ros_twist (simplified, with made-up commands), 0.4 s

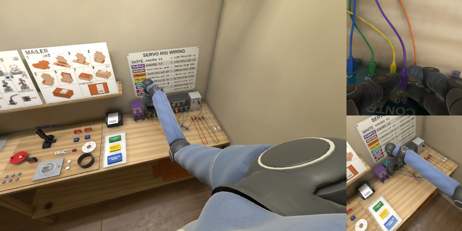R 956 -393 107, 9 -2 -100, 26 96 0, 7, tips 0 -17 176, 15 13 178, -15 13 178. Base. Head -34 45. Camera 126 -51 943, 59 -39 -71, -55 -83 0

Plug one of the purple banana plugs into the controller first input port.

twist: {linear: {x: 0.009, y: -0.004, z: 0.003}, angular: {x: 0.00, y: 0.00, z: 0.00}}
gripper: {position: 0.000}
thumb: {thumb_x: 0.000, thumb_y: 0.025, thumb_z: -0.012}
index: {index_x: 0.000, index_y: -0.020, index_z: -0.008}
middle: {middle_x: 0.000, middle_y: -0.020, middle_z: -0.010}
cmd_vel: {linear: {x: 0.000, y: 0.000}, angular: {z: 0.000}}
head: {pan: 0.00, tilt: 0.00}
